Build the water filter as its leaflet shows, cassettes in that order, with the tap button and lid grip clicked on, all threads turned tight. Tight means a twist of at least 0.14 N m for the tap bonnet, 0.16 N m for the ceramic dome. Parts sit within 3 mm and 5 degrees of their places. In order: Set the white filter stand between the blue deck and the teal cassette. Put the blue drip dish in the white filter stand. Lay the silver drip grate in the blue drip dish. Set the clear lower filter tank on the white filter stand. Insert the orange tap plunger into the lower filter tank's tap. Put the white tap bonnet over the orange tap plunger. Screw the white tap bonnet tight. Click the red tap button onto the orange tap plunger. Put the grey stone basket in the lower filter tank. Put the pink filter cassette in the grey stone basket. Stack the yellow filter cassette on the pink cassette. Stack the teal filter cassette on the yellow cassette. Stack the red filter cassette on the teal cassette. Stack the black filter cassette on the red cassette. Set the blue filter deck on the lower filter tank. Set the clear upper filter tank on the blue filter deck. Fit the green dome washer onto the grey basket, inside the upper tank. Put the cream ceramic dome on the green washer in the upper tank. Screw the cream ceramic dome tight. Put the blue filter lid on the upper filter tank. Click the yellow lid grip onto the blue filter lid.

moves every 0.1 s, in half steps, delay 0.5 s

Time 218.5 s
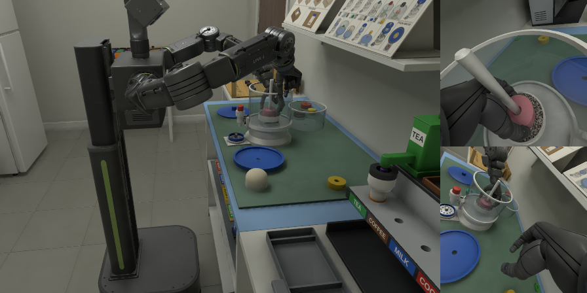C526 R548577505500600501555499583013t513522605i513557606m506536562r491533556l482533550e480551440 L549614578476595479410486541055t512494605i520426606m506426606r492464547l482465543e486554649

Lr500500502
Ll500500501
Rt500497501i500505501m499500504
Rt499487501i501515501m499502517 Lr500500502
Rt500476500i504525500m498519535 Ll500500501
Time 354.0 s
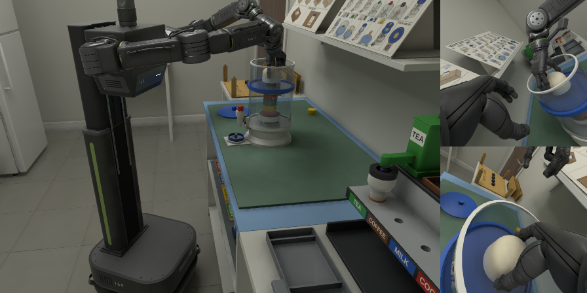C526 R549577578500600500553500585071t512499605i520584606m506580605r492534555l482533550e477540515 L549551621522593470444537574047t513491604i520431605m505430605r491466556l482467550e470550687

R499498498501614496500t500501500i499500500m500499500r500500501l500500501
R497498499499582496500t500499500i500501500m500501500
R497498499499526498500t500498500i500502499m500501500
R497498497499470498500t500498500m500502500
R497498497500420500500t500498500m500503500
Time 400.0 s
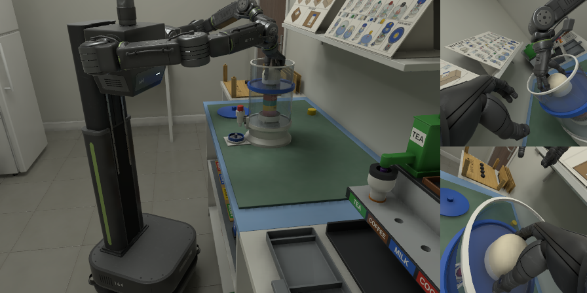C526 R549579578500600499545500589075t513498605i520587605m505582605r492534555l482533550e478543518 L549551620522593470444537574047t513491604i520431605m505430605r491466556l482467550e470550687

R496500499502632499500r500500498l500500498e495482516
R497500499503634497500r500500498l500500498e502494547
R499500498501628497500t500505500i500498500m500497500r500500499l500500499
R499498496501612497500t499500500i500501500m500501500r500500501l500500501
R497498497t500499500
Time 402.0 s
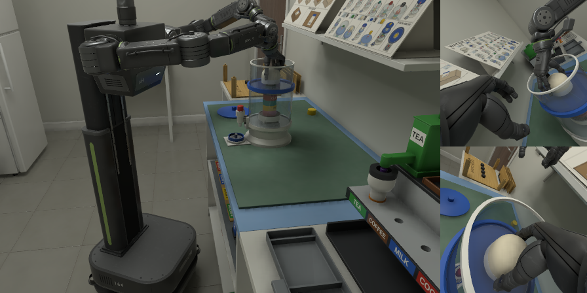C526 R549579578500600499545501589072t513499605i519587605m506581605r492534555l482533550e478543517 L549551620522593470444537574047t513491604i520431605m505430605r491466556l482467550e470550687

R496498499504632499500t501509500r500500498l501500498
R496498501504634499500r500500498
R499498498503626497500t500505500i500497501m500496500r500500499
R497498499501610497500t500501500i499500500m500501500r500500501l500500501
R497498497t500500501i500501500
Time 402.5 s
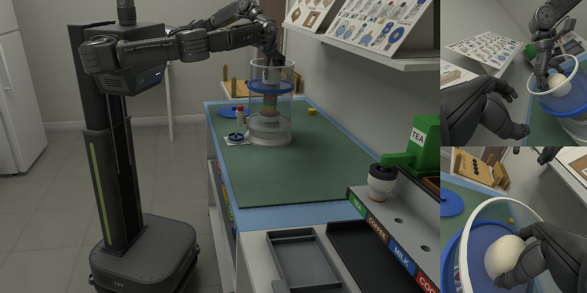C526 R549579578500600499574501567068t512502605i520584606m506581605r492534553l482533548e477537511 L549551620522593470444537574047t513491604i520431605m505430605r491466556l482467550e470550687

R495498497499514498500t500499500i500502499m500502500
R497498497497458499500t500498501m500503500
R497498497497412499500t500498500m500503500
R495498497500386500500
R496498499500372500500
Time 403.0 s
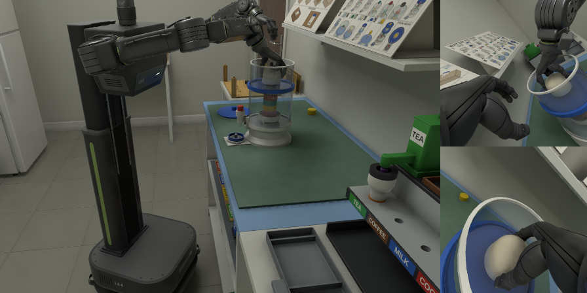C526 R549579578500600501600500491070t512501605i520585606m506581605r492533552l483533547e476533521 L549551621522593470444537574047t513491604i520431605m505430605r491466556l482467550e470550687

R497498499499368498500
R497500499501366497500e506548506
R497500499501374497500t500502499i500502499m500495500r499500503l500500502e504530541
R497500499503390497500e504512568
R497498499m500495500
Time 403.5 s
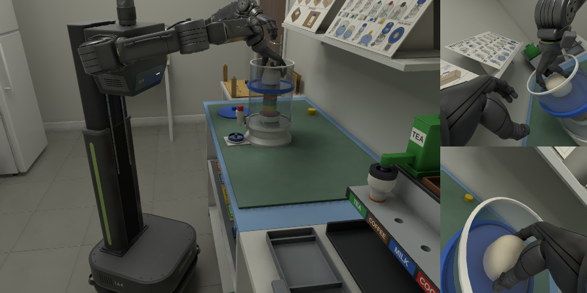C526 R548579578500600500596500527075t513497605i520585606m506585605r492534552l482533548e477537512 L549551620522593470444537574047t513491604i520431605m505430605r491466556l482467550e470550687

R496498499504486499500t500499500i500501500m500499500
R495496497502542499500t500505501i500498500m500498500l500500499e496474466
R495498497500588500500t500511501i500496501m500496500r500500498l500500498
R492500496500614500500t501513501i500494501m500494500e492458461
R493500498502626499500i500495501m499492500r500500497l501500498e493472485
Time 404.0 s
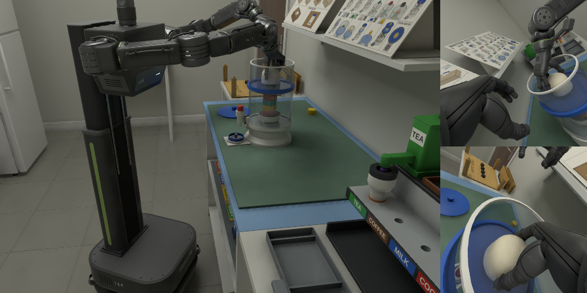C526 R549579578500600499544500590072t513499605i519586605m506581605r491533555l482533550e478543517 L549551621522593470444537574047t513491604i520431605m505430605r491466556l482467550e470550687

R496498499504632499500l501501498e499486517
R498498501504634499500r500500498
R500498500503626497500t500505500i500498500m500496500r500500499l500500499
R497498499501610497500t499500500i500501500m501500500r500500501l500499501
R497496499499584498500t500499500m500501500
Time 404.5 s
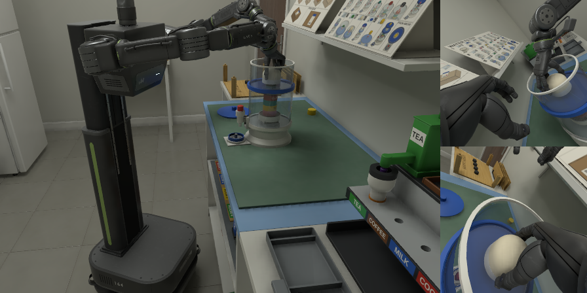C526 R549579578500600499574501567067t512502605i520583606m506581605r491533553l482533548e477537511 L549551620522593470444537574047t513491604i520431605m505430605r491466556l482467550e470550687

Rt500499500i500502500m500502500
R495498497499524498500t500499501i500502500m500503500
Rt500498500i500502499m500503500
Rt501497500i500502499m500504500
Rm500502500
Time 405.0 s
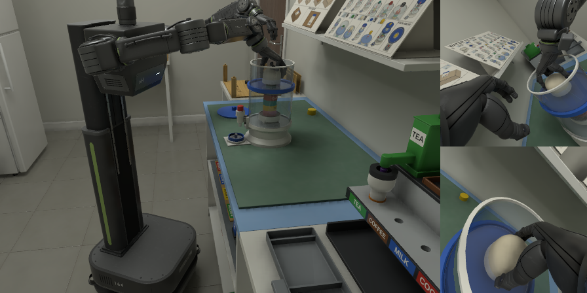C526 R549579578500600501600500491069t512501605i520583606m506581605r491533552l482533547e477534521 L549551621522593470444537574047t513491604i520431605m505430605r491466556l482467550e470550687

hold
Ri499503499
R497498499500502500500i499504499
R497498499500504500500
R498498501500494500500
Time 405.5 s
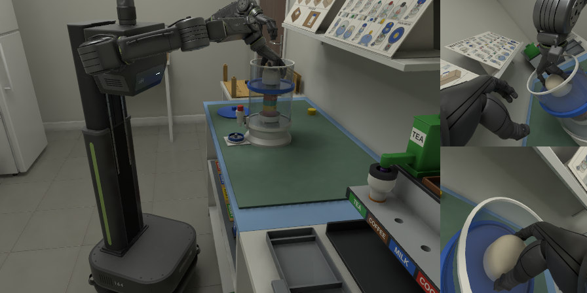C526 R549579578501600500597499475076t512497605i520585606m506586605r491533553l482533548e476534524 L549551620522593470444537574047t513491604i520431605m505430605r491466556l482467550e470550687

R498498501500470500500t500498500i501500500m500501500r500500501l500500501
R497500499500438500500t500497499i501498500r500500502e505504455
R497500497500408500500t500497499i501498501l500500501
R497498497500384500500l500500501
R497498497500372500500r500501501
R497498499499366498500t500499500l501500501
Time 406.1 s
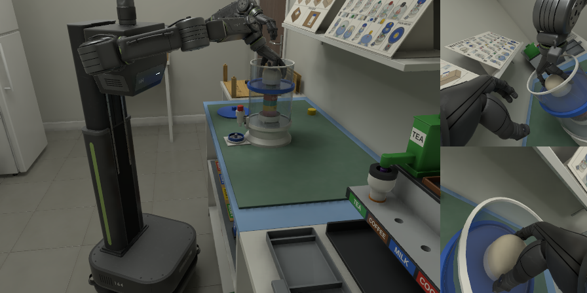C526 R549579578501600500597499476079t513496605i519589604m506586605r491533553l482533548e477534523 L549551620522593470444537574047t513491604i520431605m505430605r491466556l482467550e470550687

R497500499501364497500e507550502
R497500499501372497500t500507500m499495500r500500501e508532539
R497498499502386499500t500507500
R498496501503424497500t500506500m500495500e501500563
R496498501503478497500t500503500m500495500
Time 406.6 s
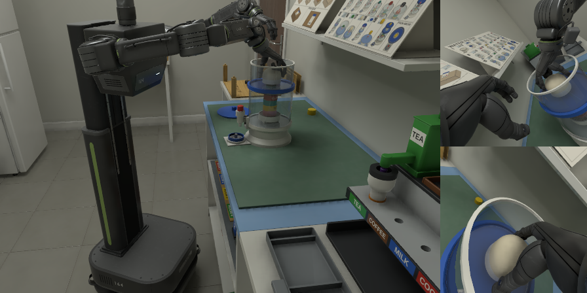C526 R549579578499600499591501541081t513493604i520587605m506586605r492534555l482533549e477539512 L549551620522593470444537574047t513491604i520431605m505430605r491466556l482467550e470550687

R496498499501536497500t500505501i500498501m500498501
R494498495500584500500t500510501i500496501m500496500r500500498l500500499
R492500496501612502500t501515501i500493502m500495500l500500498e490458455
R493500498502624499500m500493499e495466483
R494500500504630499500t502512500m500493500r500500498l501500498e500484513
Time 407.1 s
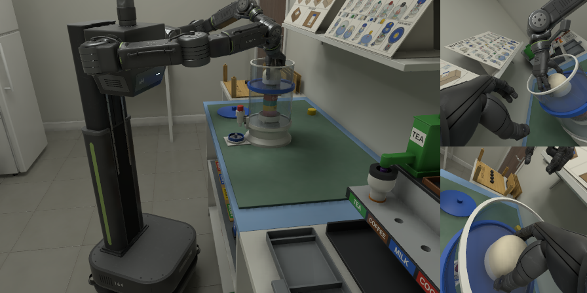C526 R549579578500600500539500592073t513499604i520587605m505581605r492534555l482533550e478543519 L549551621522593470444537574047t513491604i520431605m505430605r491466556l482467550e470550687

R498498501503634497500i499496501r500500498l501500498
R498498501501628497500t501506500i499498500m500496500r500500499l500500499
R497498499501612497500t500501500i500499500m500499500r500500501l500500501
R497498499499576498500t500499500i500501500m500501500
R495498497499520498500t500499501m500502500l500500501
